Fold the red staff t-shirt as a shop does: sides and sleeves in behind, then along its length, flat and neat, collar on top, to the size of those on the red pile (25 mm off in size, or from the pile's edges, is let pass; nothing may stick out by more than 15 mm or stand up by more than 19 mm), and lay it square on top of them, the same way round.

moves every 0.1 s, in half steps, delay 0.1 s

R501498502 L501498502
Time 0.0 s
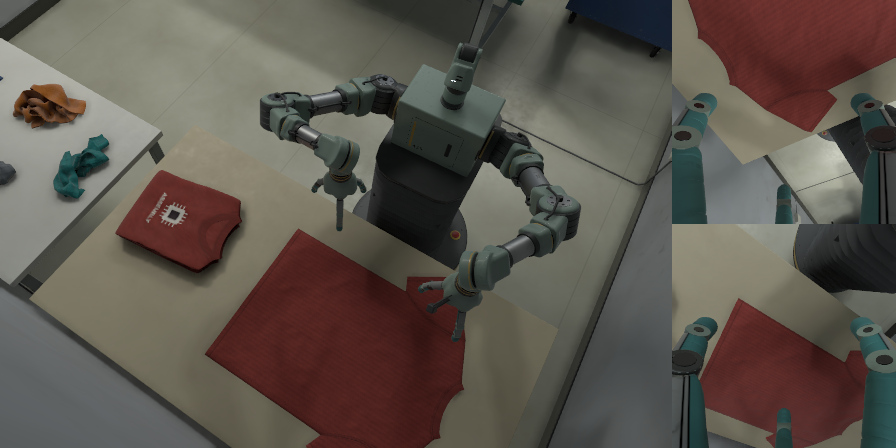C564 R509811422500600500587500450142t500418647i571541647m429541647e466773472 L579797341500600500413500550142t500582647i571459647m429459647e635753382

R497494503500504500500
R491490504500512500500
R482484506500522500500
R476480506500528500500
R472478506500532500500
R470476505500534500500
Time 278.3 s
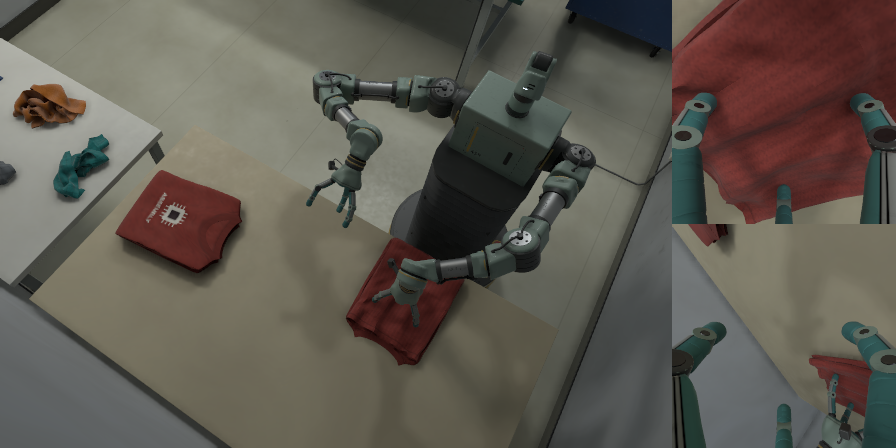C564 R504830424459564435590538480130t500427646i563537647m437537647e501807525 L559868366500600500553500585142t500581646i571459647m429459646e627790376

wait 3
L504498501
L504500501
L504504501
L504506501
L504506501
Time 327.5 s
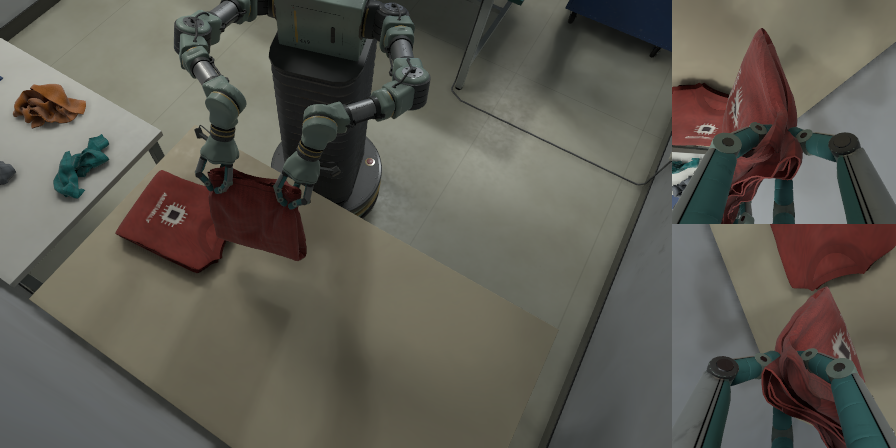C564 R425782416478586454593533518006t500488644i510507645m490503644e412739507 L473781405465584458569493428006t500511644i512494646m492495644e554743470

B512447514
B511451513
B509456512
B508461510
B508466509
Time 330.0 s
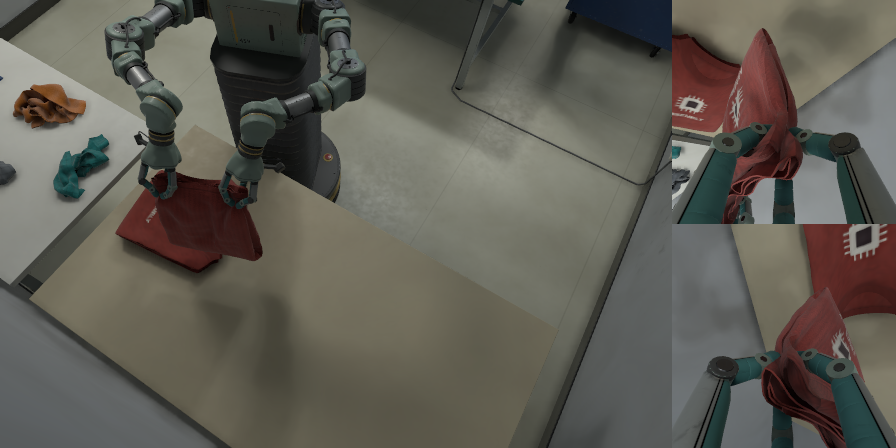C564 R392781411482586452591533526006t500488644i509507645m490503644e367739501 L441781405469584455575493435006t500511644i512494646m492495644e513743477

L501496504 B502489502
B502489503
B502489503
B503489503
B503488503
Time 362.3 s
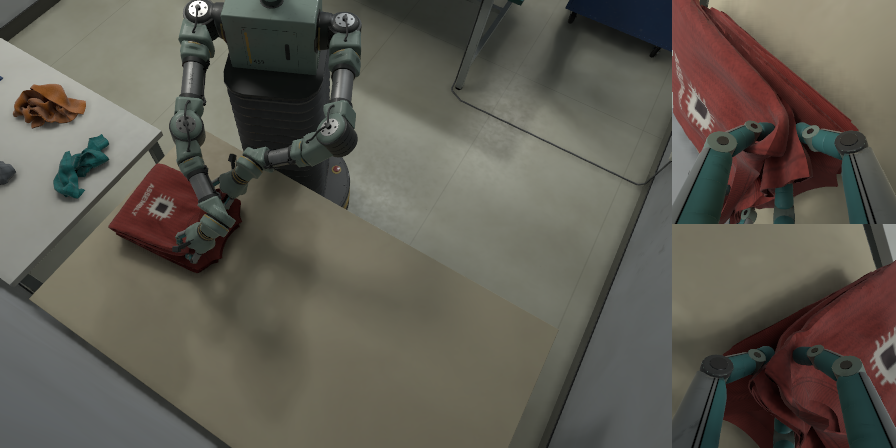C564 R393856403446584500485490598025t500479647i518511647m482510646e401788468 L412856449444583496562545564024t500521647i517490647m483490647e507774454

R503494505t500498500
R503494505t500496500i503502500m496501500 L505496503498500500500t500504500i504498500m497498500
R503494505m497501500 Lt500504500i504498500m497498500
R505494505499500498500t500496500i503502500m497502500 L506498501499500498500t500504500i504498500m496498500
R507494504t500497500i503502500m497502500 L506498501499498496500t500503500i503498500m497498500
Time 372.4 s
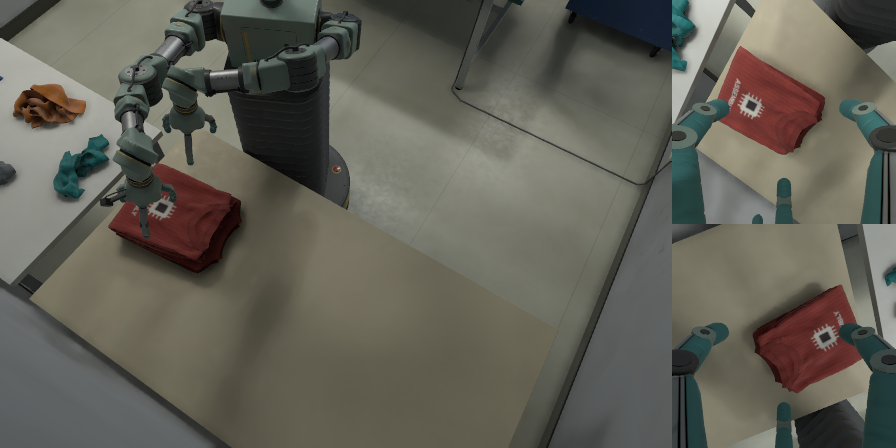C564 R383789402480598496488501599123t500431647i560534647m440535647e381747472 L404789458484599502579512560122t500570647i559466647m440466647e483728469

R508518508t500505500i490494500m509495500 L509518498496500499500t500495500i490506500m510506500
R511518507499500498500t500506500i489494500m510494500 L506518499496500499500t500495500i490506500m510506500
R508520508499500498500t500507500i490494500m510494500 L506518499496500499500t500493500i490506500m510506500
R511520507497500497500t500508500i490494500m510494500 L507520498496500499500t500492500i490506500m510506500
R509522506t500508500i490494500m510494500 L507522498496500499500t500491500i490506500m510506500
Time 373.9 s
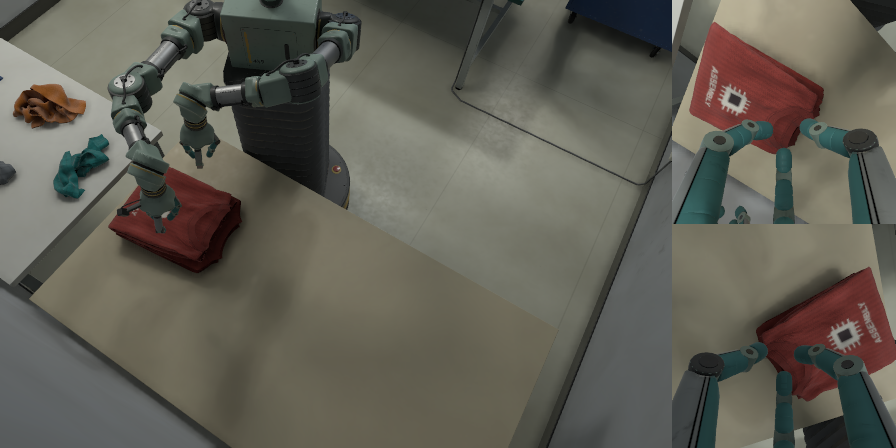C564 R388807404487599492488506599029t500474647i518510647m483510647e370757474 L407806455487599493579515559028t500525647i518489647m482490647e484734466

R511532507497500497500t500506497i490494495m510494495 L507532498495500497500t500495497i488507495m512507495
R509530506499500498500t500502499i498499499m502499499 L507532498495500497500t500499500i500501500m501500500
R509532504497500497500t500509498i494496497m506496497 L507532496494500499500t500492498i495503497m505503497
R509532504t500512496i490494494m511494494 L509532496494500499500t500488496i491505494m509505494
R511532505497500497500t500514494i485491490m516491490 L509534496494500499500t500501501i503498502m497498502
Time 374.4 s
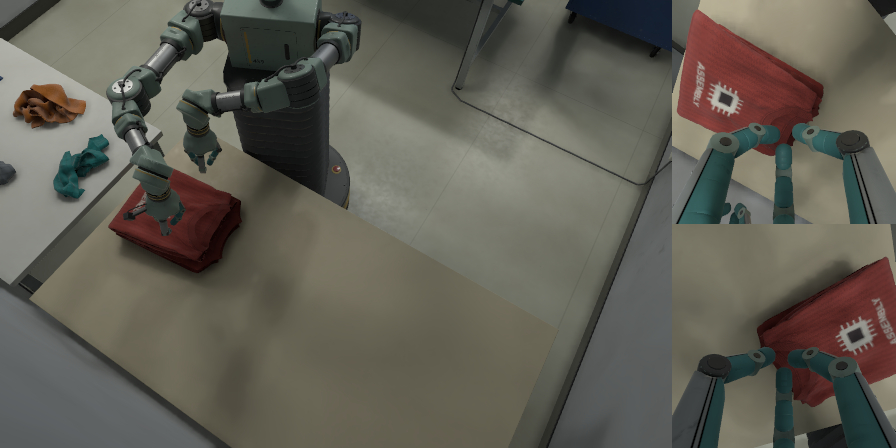C564 R389814404489599490488508599011t500483645i510506644m490506644e367762474 L408814453489599489580516559011t500517645i511494644m490494644e483737465

R511532507499500496500t500496502i505503503m495503503 L509534498494498499500t500500501i499500501m500501501
R509534506497500495500t500493504i509507505m490507505 L507534498t500506504i508495505m492495505
R509534506t500493504i509507505 L507534496494500499500t500502502
R509534504497500497500 L507534498494500499500t500502501m495497502
R509532504e502520499 L507534498494500499500
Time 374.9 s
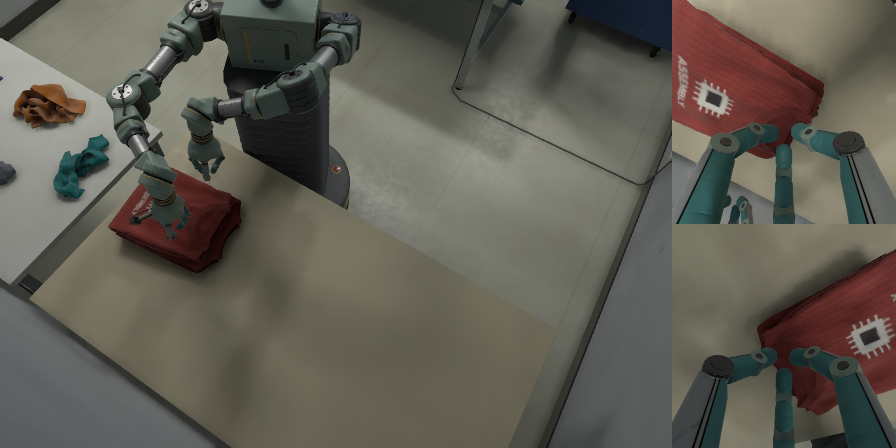C564 R391823405492599489488510599017t500482646i514508646m486508646e365768475 L409822452490598485579517558017t500518647i514492646m486492646e483741464

R509532504499500498500e502518500 L509532498494500499500
R509532506499500498500 L507532496
R509532504 L507532496496500499500
R509532504499500498500 L507532496
R509532504 L507534496
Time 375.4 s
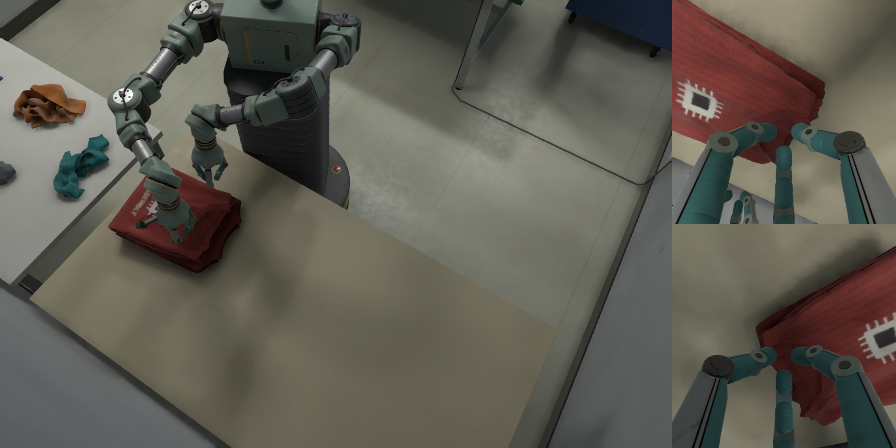C564 R392831405494599488488512599020t500482646i516509646m485509646e364772476 L411830451491598482580518558019t500518647i515491647m485491646e482746463

R509532504 L507534498498500500500
R507530504 L507534498
R507530504 L507532498
R507530506 L507532496
R507530504 L505530497
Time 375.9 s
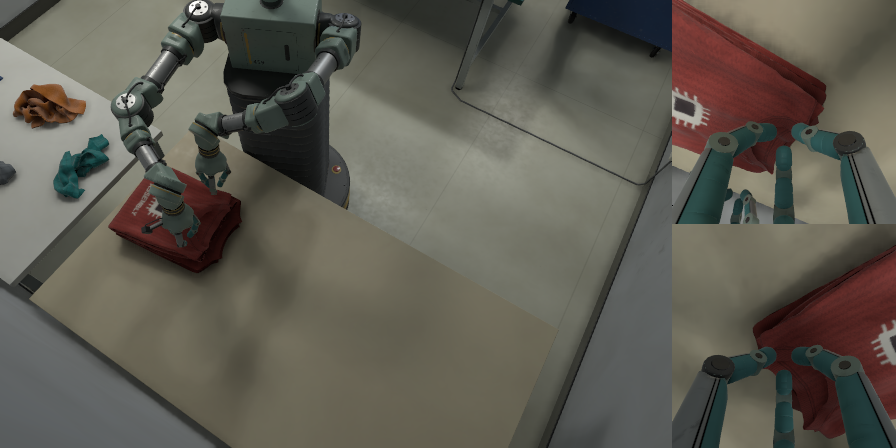C564 R394839405494599487489512599020t500482646i516509646m485509646e365778476 L412839449492598481580518558019t500518647i515491647m485491646e481752461

R507530504 L505530497
R507528504 L505530497
R507526504 L507530498
R507526504 L507528498
R505524503 L506526499
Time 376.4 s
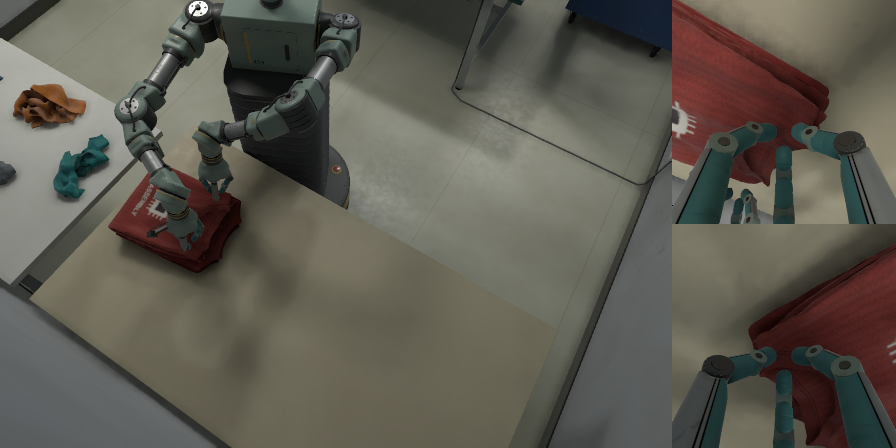C564 R395845406495599487489512599020t500482646i516509646m485509646e365781476 L412845448492598481580518558019t500518647i515491647m485491646e481756461

R505522503 L504526499
R507522504 L504524499e496518499
R505520503 L504522499
R505512503
hold
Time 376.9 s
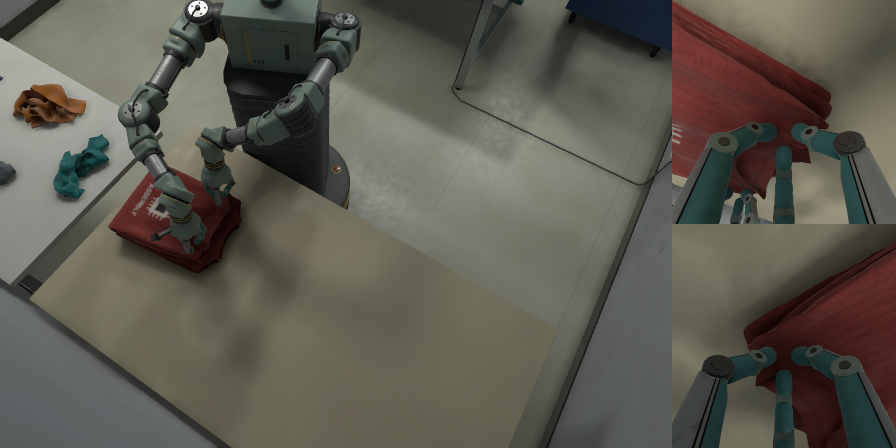C564 R396851406494599487489512599020t500482646i516509646m485509646e367785476 L413851447492598481580518558019t500518647i515491647m485491646e480760460

hold
hold
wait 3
R502496500
hold
hold
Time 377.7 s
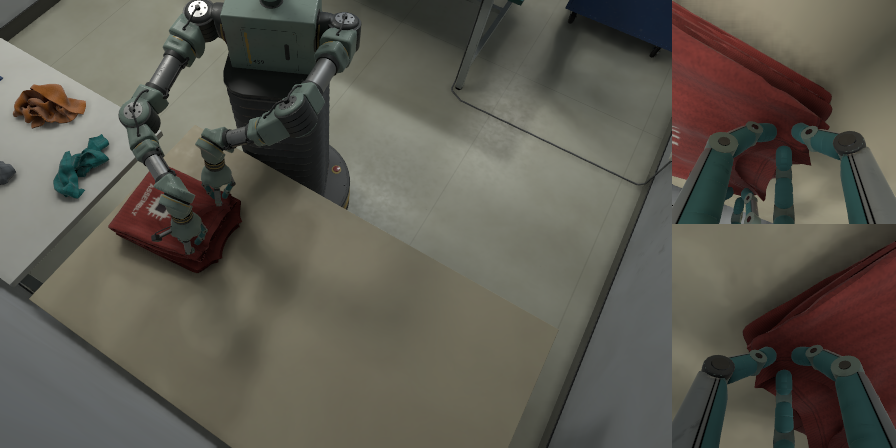C564 R396852406494599487489512599020t500482646i516509646m485509646e367785476 L413852447492598481580518558019t500518647i515491647m485491646e480761460

hold
L501498502
R501502502 L501502502
R501506502 L501508502
R501510504500498500500 L504512501
R503510503 L504512501
R503510503 L504512501
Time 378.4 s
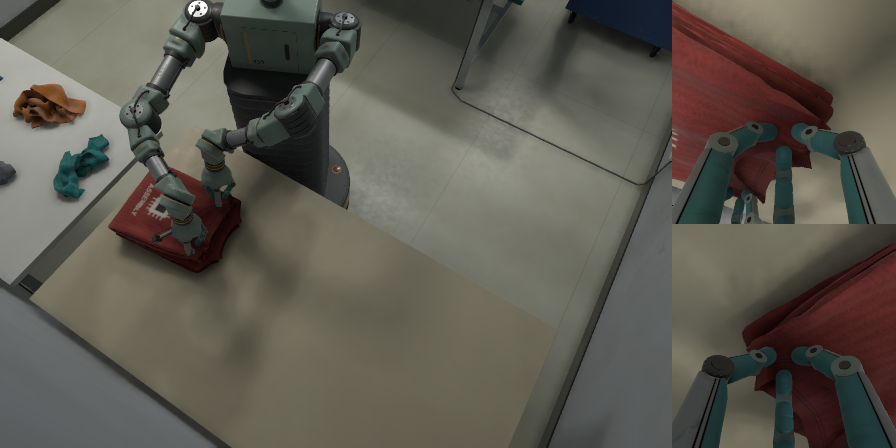C564 R396853405495599487488512599020t500482646i516509646m485509646e367786476 L413853447492598481580518558019t500518647i515491647m485491646e480762460

R503510503 L503510503
R501510502 L503510503
R501510502 L501510502
R501510502 L501512502
R501510502 L501512502
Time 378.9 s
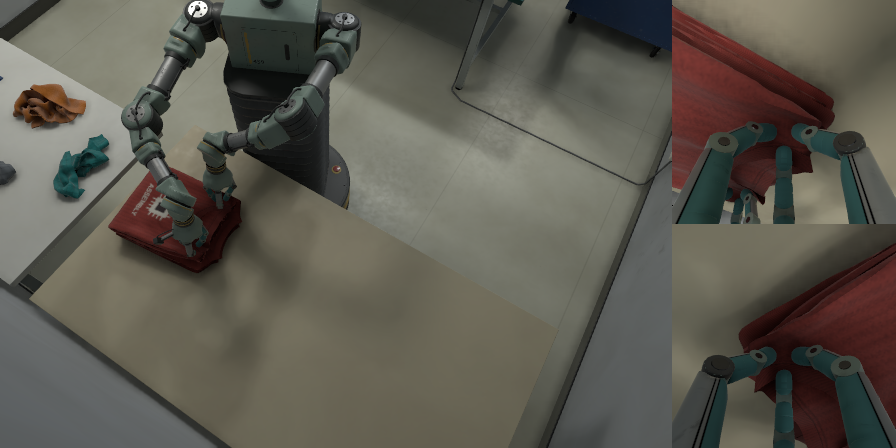C564 R396856405495599487488512599020t500482646i516509646m485509646e368788476 L413856447492598481580518558019t500518646i515491647m485491646e480764460

R501510504 L503512503
R501506502
hold
L502498500
Rm500500501 Li501500500
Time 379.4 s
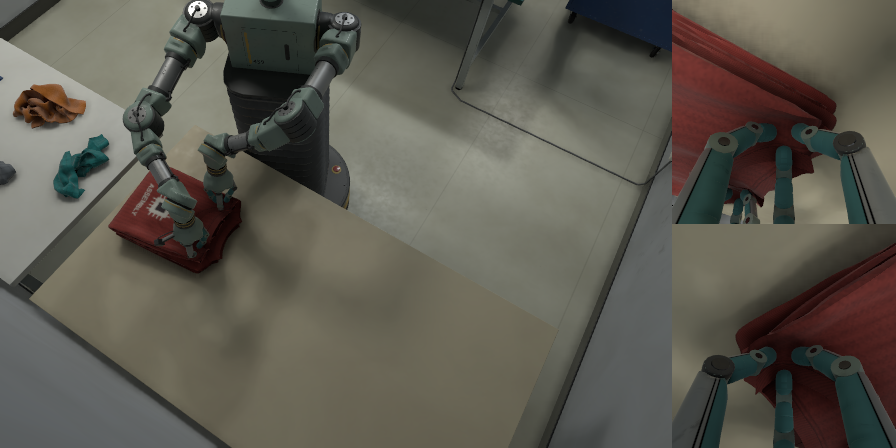C564 R396858405495599487488512599020t500482646i516509646m485509646e368789476 L413858447492598481580518558019t500518646i515491647m485491646e479766460

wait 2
Rm499500500
hold
R501498502
L501500502i501500500
R501500502
Rm500501500
hold
L504498501
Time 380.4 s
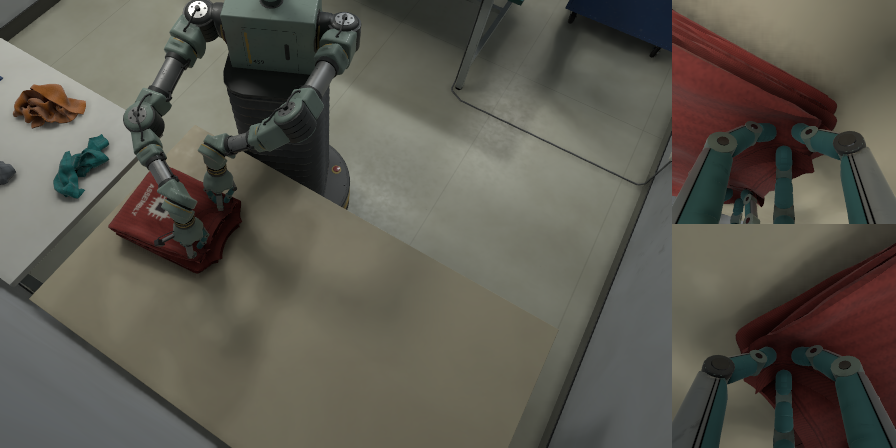C564 R396859405495599487488512599020t500482646i515509646m484509647e368790476 L413859447492598481580518558019t500518646i515491646m485491646e479766460

hold
R503498503
R501500502 L501500502i500500501
Rm499500500
R501498502 L501498502
R504496501 L506498501
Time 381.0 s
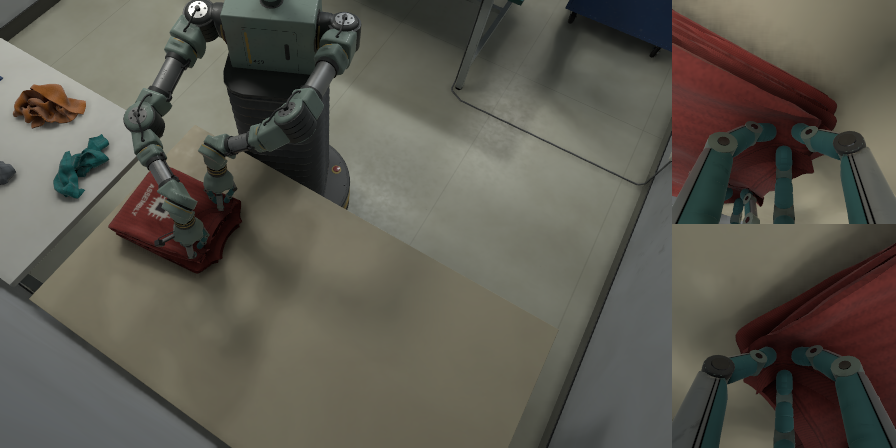C564 R396859405495599487488512599020t500482646i515509646m485509646e368790476 L413859447492598481580518558019t500518646i515491647m485491646e479767460

R506498501i500499501 Li501500500
R508498500m500500501 L508498500
R508498500 L508498500
R508498500 L508500500
R506498499i501500500 L508500500
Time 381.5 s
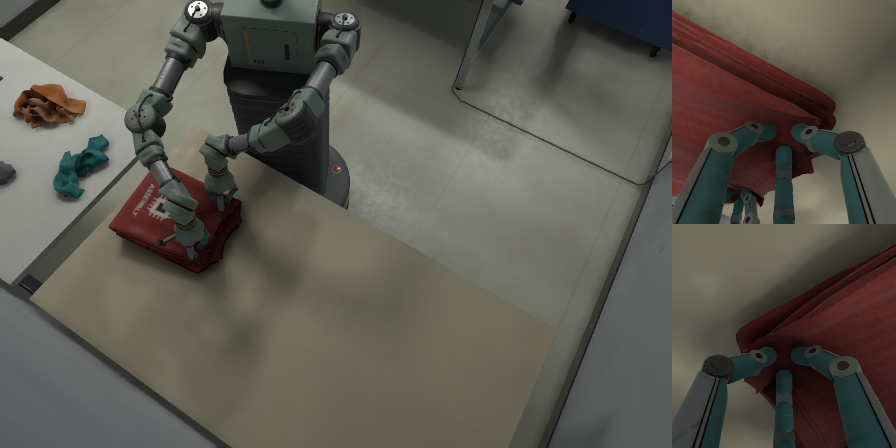C564 R397859405495599487488512599020t500482646i515509647m484509647e369790476 L414859447492598481580518558019t500518646i516491647m485491646e480767460

R509498498 L508500500
L510498500
R509498498 L510498500i500501500
R506498499 L508498500
Ri500500499
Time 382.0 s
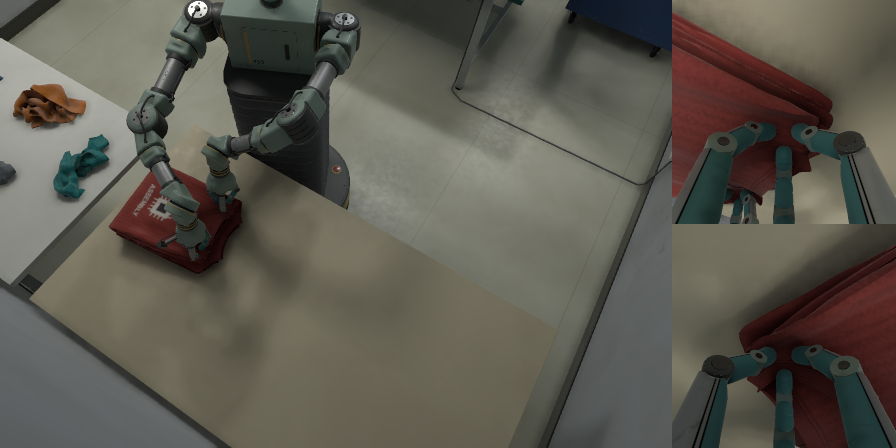C564 R398859404495599487488512599020t500482646i516509647m485509647e371790475 L415860447492598481580518558020t500518646i516491647m485491646e481767459

Rm499499500
Li500501499
hold
Ri499500500
Rm499500499
R501498502
L503500503i500499500
R501500502
hold
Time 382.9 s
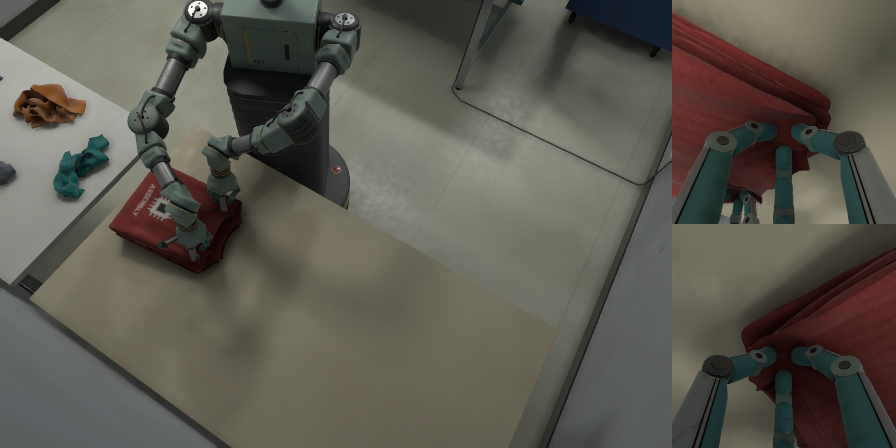C564 R398860404495599487488512599020t500482646i516509646m484509646e371790475 L416860446492598481580518558019t500518646i516491646m485491646e482767459

R503498503m499500501 L502498500i500500501
hold
R503498503m500501501
Li499500500
L501500502
R501498502
hold
Rm499500500
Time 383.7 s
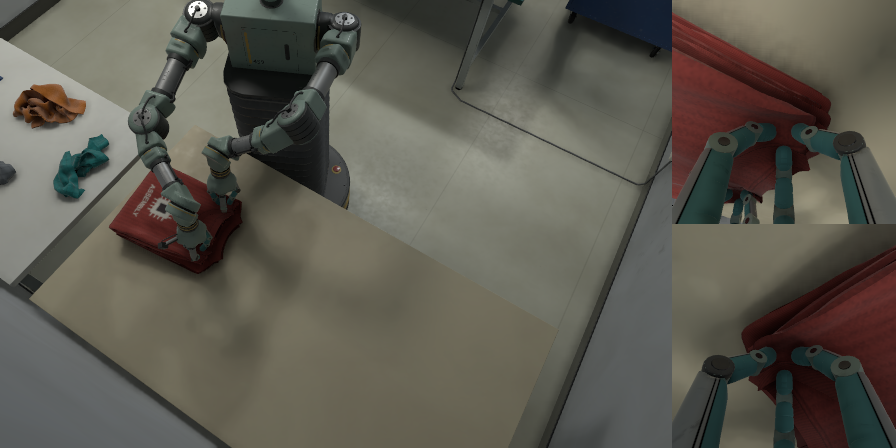C564 R398860404495599487488512599020t500482646i515509646m484509647e372791475 L416860446492598481580518558019t500518646i515491647m485491646e482767459

R501498502 L504498501
Ri500500501 Li500501500
R501500502m500499501
L501500502
R503498503
hold
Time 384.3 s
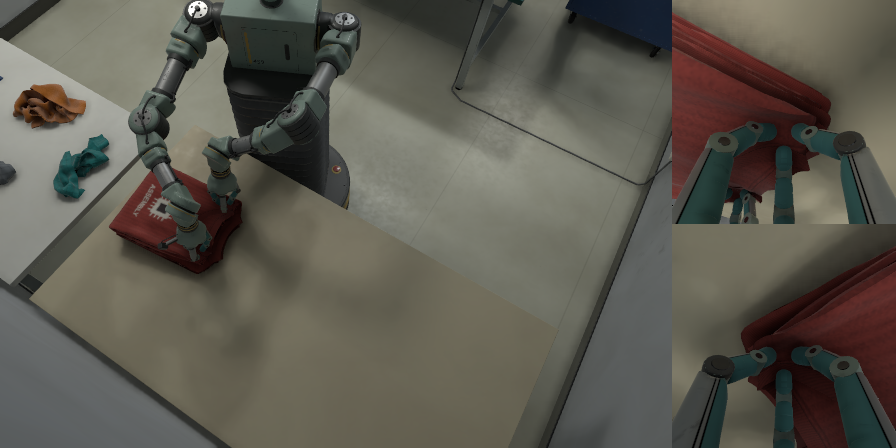C564 R398861404495599487488512599020t500482646i515509647m485509647e372791475 L416861446492598481580518558019t500518646i515491647m485491646e482767459

R503498503m499500500
hold
Rm499500499 L502500500
R501498502i500500499
Li500500499
hold
R501498502
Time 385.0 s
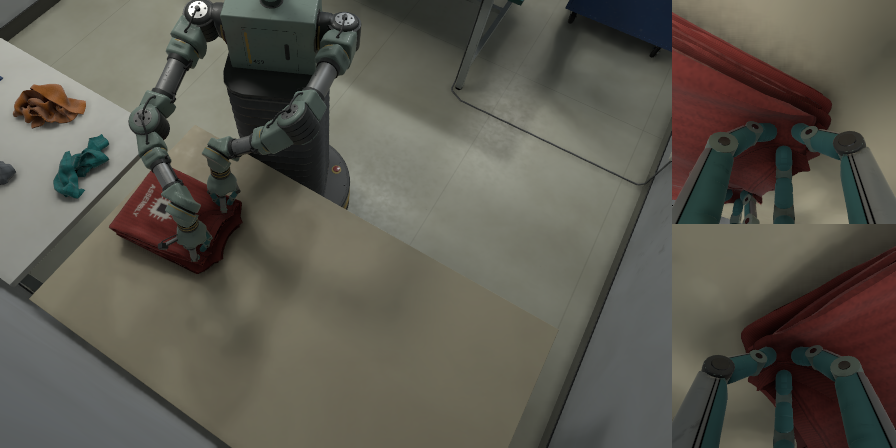C564 R398861404495599487488512599020t500482646i515509646m484509646e372791475 L416861446492598481580518558019t500518646i515491646m485491646e481768459

Li501500500
R501500502
Ri501500500 L503500503
R503498503m499500501
Li500500501
R503498503 L502498500
hold
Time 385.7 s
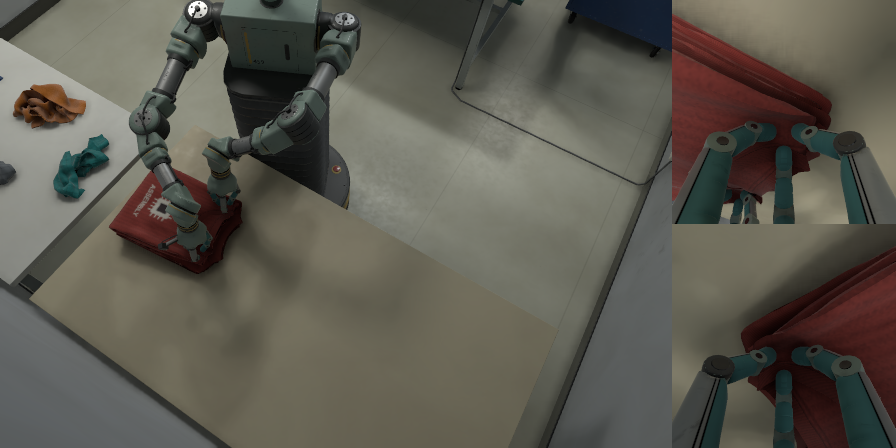C564 R398861404495599487488512599020t500482646i516509646m484509647e372791475 L416861446492598481580518558019t500518646i516491647m485491646e481768459

Ri500500501
R501498502 L501500502
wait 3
R501498502
Li501499500
L502500500
hold
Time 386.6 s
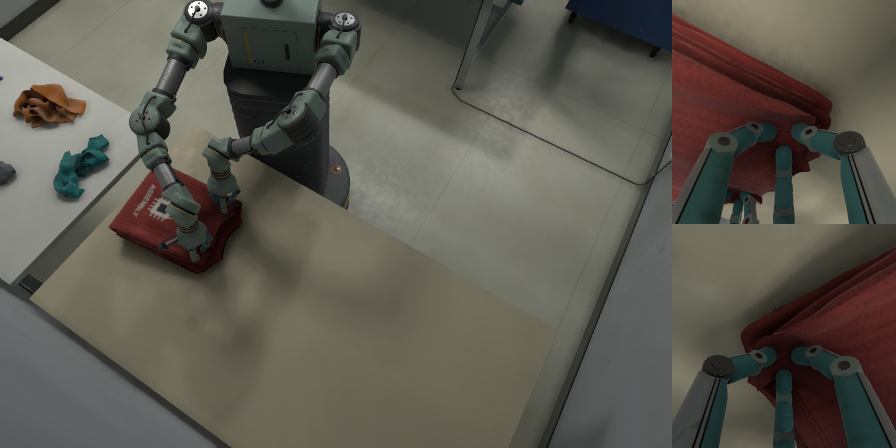C564 R398861404495599487488512599020t500482646i516509647m484509647e372791475 L415862446492598481580518558019t500518646i515491647m485491646e481768459

Rm500501500
R501500502
R501498502i500499500
Rm499500500
R503498503
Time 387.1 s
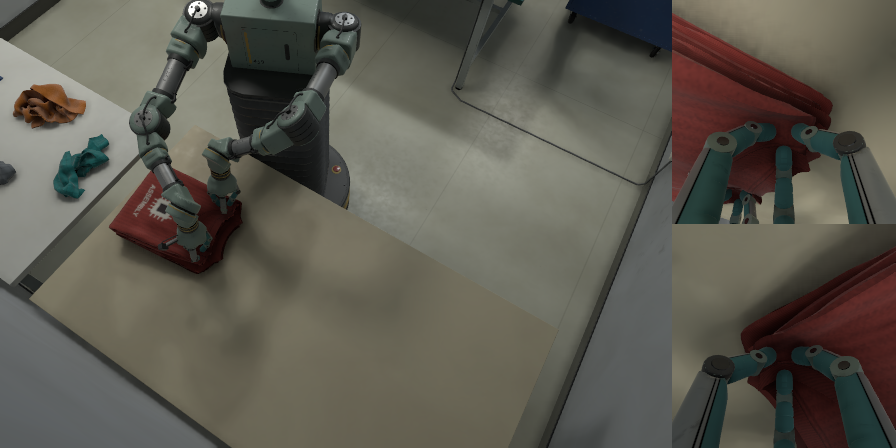C564 R398862403495599487488512599020t500482646i516509647m485509646e372791475 L415862446492598481580518558020t500518646i516491646m485491646e481769459

Li500500501
R503498503 L504500501
R504498501 L506500501
R506498499 L508500500
Ri500500499 L508498500
R506498499 L508498500i501500499
R506498499m499500501 L506498499
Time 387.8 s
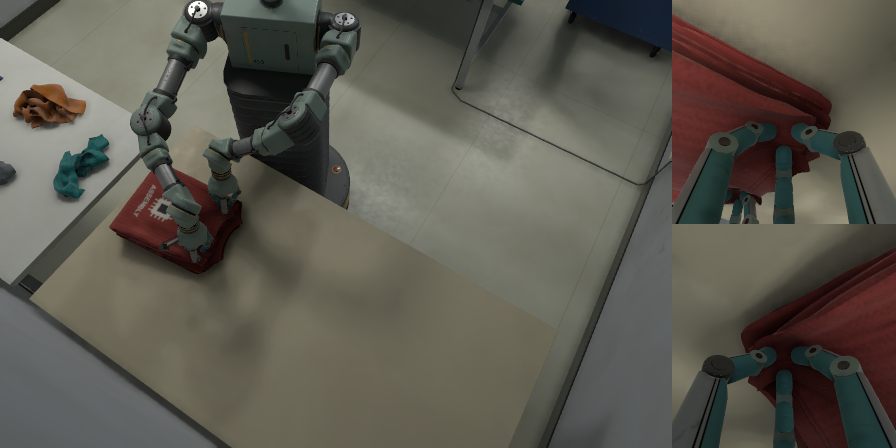C564 R399862403495599487488512599020t500482646i515509647m485509646e373792474 L416862446492598481580518558019t500518646i516491647m485491646e482769459

R506498499i501500500 L506498499t500501501
R506498499m499499501 L506500499i500501500
R506498499 L508500500
R506498499
R506498499i500500501 L508498500
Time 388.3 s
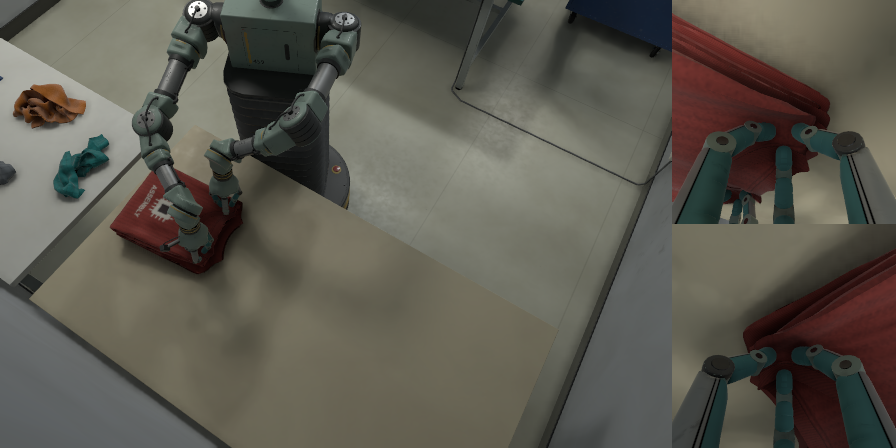C564 R399862402495599487488512599020t500482646i516509646m485509647e374792474 L417862445492598481580518558020t500518647i516491646m485491646e483769459

R506498499 L508498500
R506498499 L508498500
R506498499 L506500499
Ri499500500m498500500
Li499501500
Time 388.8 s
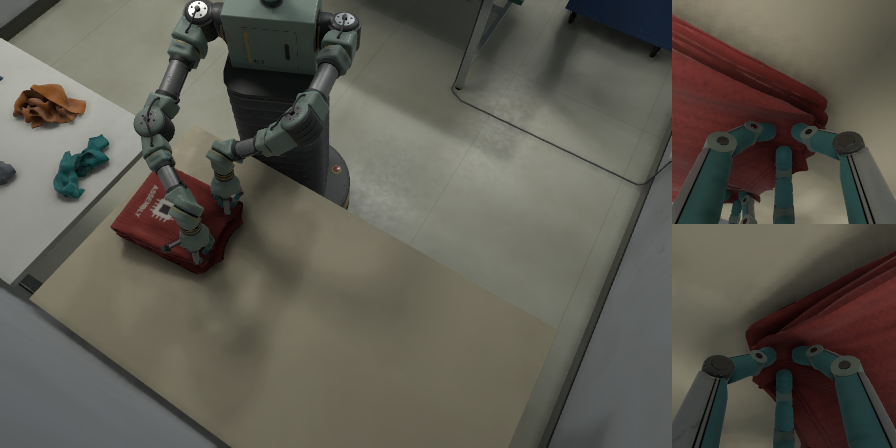C564 R400862402495599487488512599020t500482646i516509647m485509647e376792474 L418862445492598481580518558020t500518647i516491647m485491646e484769458

L504498501t500500499
hold
hold
hold
Lt500501501
hold
hold
Ri499499499
hold
hold
hold
Rm498499500
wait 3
Ri500500501m499500501
Ri501500501
hold
Lt500501500
Ri500501500
hold
hold
Ri501500500
hold
Rm499500500 Li499501499
Lt500501501
hold
Li499501500
hold
R501496502 L503496503
R501486502m499500501 L503486503i500500501
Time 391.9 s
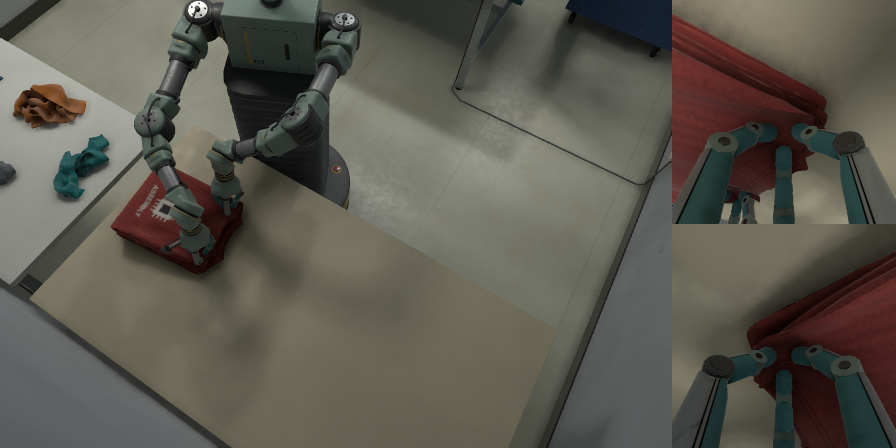C564 R400862402495599487488512599020t500482646i516509647m485509646e376792473 L418863445492598481580518558019t500518647i515492646m485491646e484769458

R501474502 L503476503
R503464503 L502466500i501500500
R503462503 L501464502t500500499
R503462503m501500499 L502462500
R501462504 L501464502i501499500
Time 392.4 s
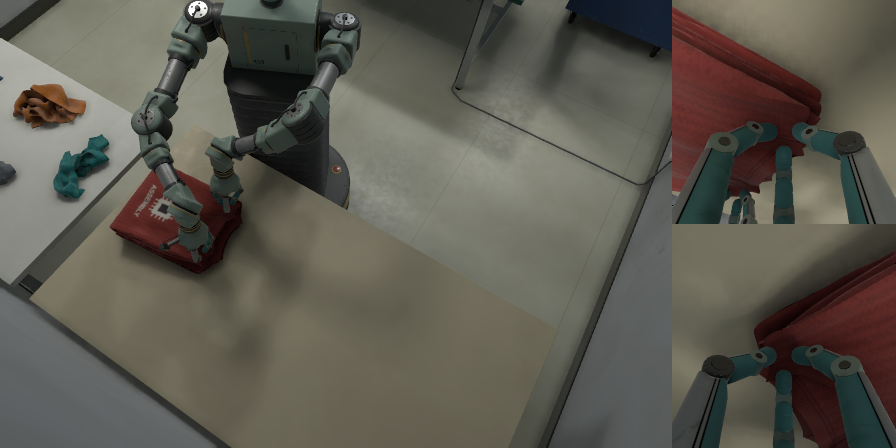C564 R400857402495599487488512599021t500482646i516509647m484509647e375789473 L419857445492598481580518558019t500519647i515492646m485491646e485765458

R501462504 L501464502
R501462502 L501464502
R501462502 L501464502
R503464503t500495500i504502500m496502500 L503464503t500505500i504497500m495497500
R501468504t500487500i511507500m488507500 L501468502t500513500i511493500m488493500
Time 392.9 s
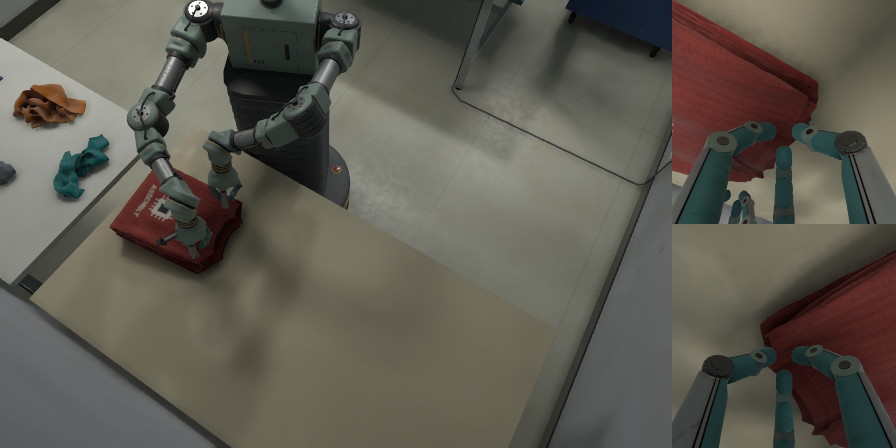C564 R400849402495599487488512598022t500481646i517509647m484509646e373784473 L418849445492598481580518558022t500519646i517490647m484491646e486758459

R501472504t500480500i518510500m482510500 L501474502502498500500t500520500i518490500m482489500
R499476504t500475500i522513500m477513500 L499478504t500525500i522487500m478487500
R497476503501500502500t500474500i524514500m476514500 L499476504t500526500i524486500m476486500
R497474503t500473500i524514500m475514500 L499476506501500502500t500527500i525486500m475486500
R497470505t500476500i524514500m476514500 L498474508t500524500i525486500m475486500
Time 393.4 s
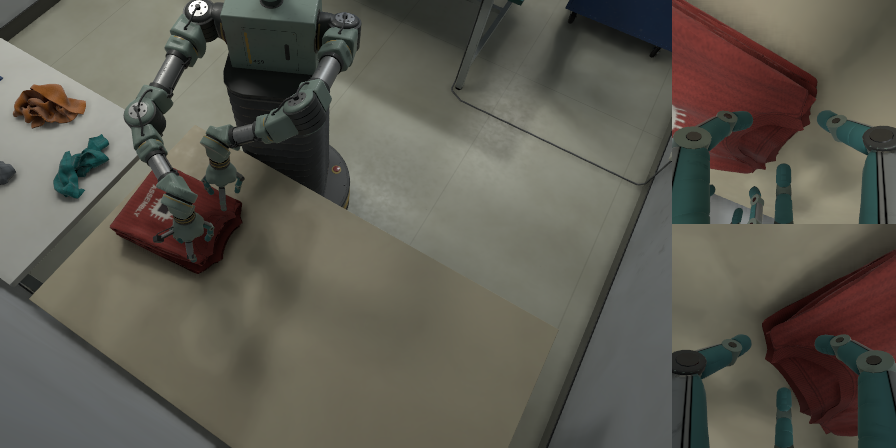C564 R400843402494599488488512599092t500445647i546527647m454527647e372781473 L418844445491598482579518558092t500555647i546473647m454473647e486755459

R495468505t500473499i524514499m476514499 L498472510t500526500i524486500m475486500
R490466506501500502500i517510499m483510499 L496470509502500500500t500516501i517490499
R488466505t500490500 L493468511501500502500
R488466505501500504500t500497500m497502500 L493468511503500503500t500505499
R488464505501500504500 L493466511503500503500
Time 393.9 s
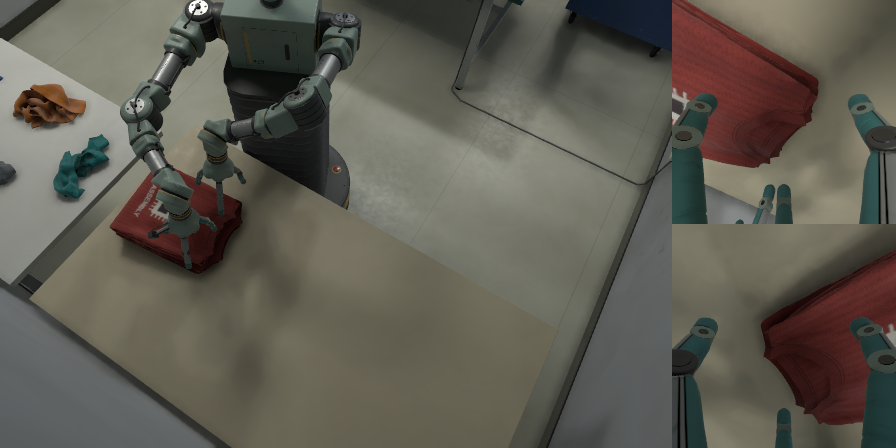C564 R397838402493599488488511599142t500419647i571541646m429541646e371778473 L416839447490598483579518559142t500580648i571459647m429459647e487752459

R488462507 L493464511503500503500t500502499
R486460507503500503500 L491464512503500503500
R484460506503500505500 L490464514503502503500t500499500
R486458507 L490464514503502503500
R484458508501500504500 L490462514503500503500
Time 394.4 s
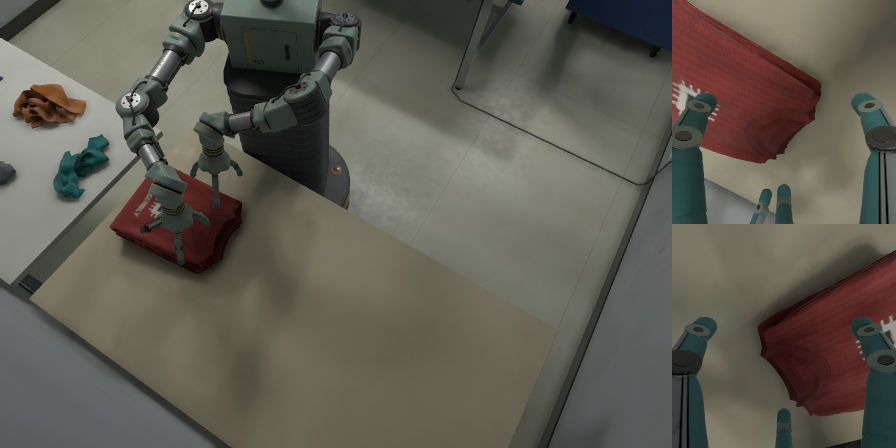C564 R394829403490599490487509599142t500418646i571541646m429541647e369773473 L414831449488598486579518559142t500582646i571459647m429459647e487747461

R484456508501500504500 L490460516505500503500
R484458508503500505500 L488460516505500503500
R484458508503500505500 L488458516
R482456508503500505500 L488460516503500505500
R482456508503500505500 L489460518503500505500
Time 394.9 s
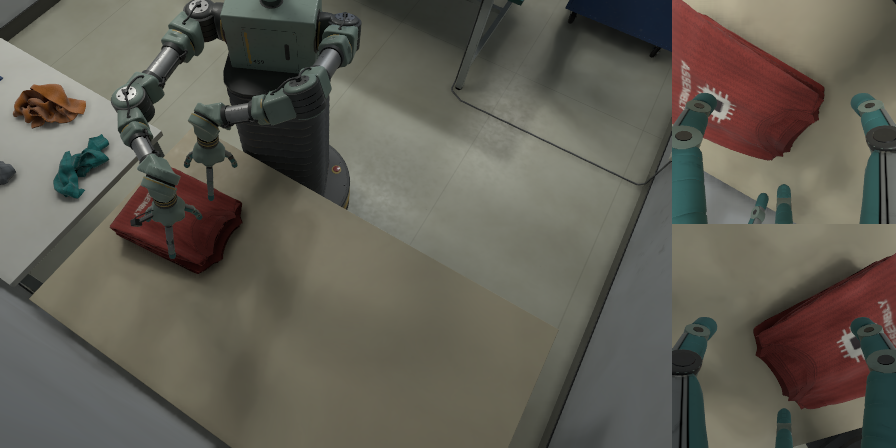C564 R389820404487599492487506599142t500418646i571541646m429541647e368767474 L411822452486598489579518559142t500582646i571459647m429459647e486743462

R480454507e507468496 L488460518505500505500
R482456508503502505500 L488458516505500503500
R482454508 L488460516505500503500
R482456508503500505500 L490458516503500503500
R482456508503500505500 L490460516503500503500
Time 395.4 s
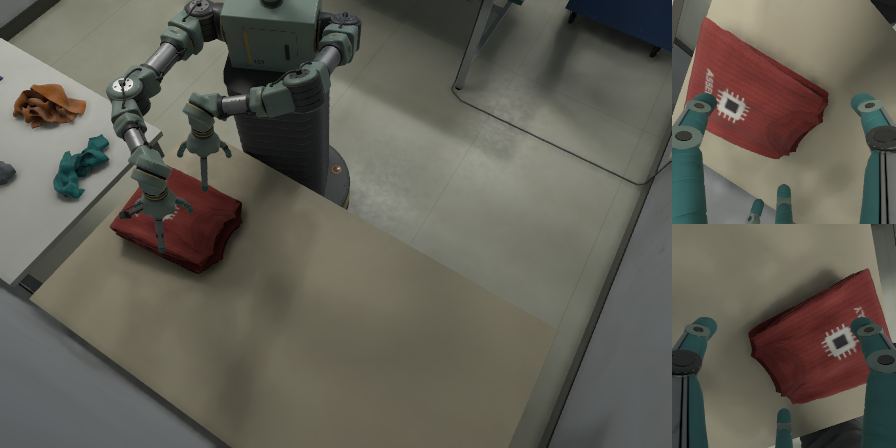C564 R385812405484598493487505599142t500418646i571541646m429541647e368761474 L408815455483598492578518560142t500582646i571459647m429459647e486740463

R484456508503500505500 L488460516505500503500
R484456508503500505500 L488460518505500503500
R484458508503500505500 L490460516503500503500
R484458506 L490460516503500505500
R484458508501500504500 L490462514503500505500
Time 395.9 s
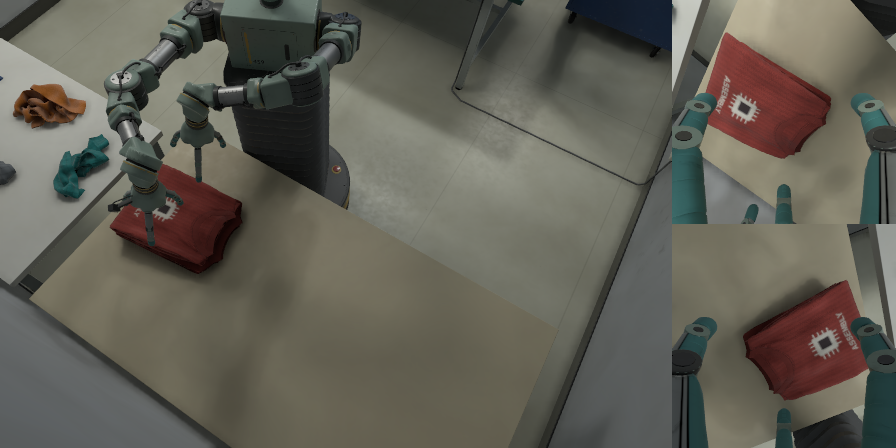C564 R380802406480598496487501599142t500418646i571541646m429541647e368755475 L404805459480598496577518561142t500582646i571459647m429459647e485735465

R484458508501500504500 L490462514503500503500
R486460507503500505500 L490464514503500503500
R488462507 L490464514503502503500
R488462507501500504500 L493466513503502503500
R490462508501500504500 L493466511503500503500
